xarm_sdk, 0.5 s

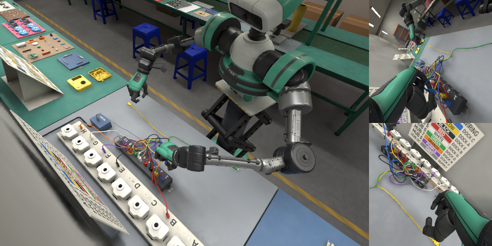R 481 -215 123, -1 0 -100, 91 42 -1, 11, tips 18 28 106, 17 66 108, 6 44 74, -10 40 66, -22 39 60. L 546 168 135, 30 -11 -95, 7 99 -10, 2, tips 18 -33 107, 19 -56 109, 6 -45 63, -10 -43 56, -22 -42 51. Base. Camera 721 516 796, -39 -55 -74, -85 52 6
right.set_servo_cartesian([481.0, -214.8, 123.4, -179.7, -0.4, 114.6])
right.set_gripper_position(101)
right.move_thumb(17.8, 28.2, 106.4)
right.move_index(17.4, 65.5, 108.1)
right.move_middle(6.4, 43.5, 74.0)
right.move_ring(-10.2, 40.2, 66.3)
right.move_little(-21.6, 38.7, 59.8)
left.set_servo_cartesian([546.4, 167.5, 135.4, -174.1, 17.5, 177.8])
left.set_gripper_position(19)
left.move_thumb(17.7, -33.4, 107.4)
left.move_index(18.6, -56.1, 109.3)
left.move_middle(6.2, -45.0, 62.7)
left.move_ring(-9.8, -43.3, 55.6)
left.move_little(-22.0, -42.0, 50.8)
base.move(0.0, 0.0, 0.0)

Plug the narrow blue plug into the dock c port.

right.set_servo_cartesian([481.0, -214.7, 123.4, -179.7, -0.4, 114.6])
right.set_gripper_position(99)
right.move_thumb(17.8, 28.4, 106.4)
right.move_index(17.3, 65.2, 108.1)
right.move_middle(6.4, 43.6, 74.2)
right.move_ring(-10.3, 40.2, 66.3)
right.move_little(-21.3, 38.6, 59.9)
left.set_servo_cartesian([581.7, 189.1, 132.2, -175.2, 14.9, 183.7])
left.set_gripper_position(0)
left.move_thumb(20.4, -56.3, 91.9)
left.move_index(23.7, -33.4, 91.9)
left.move_middle(6.2, -45.0, 62.6)
left.move_ring(-9.9, -42.7, 55.8)
left.move_little(-21.6, -41.7, 51.2)
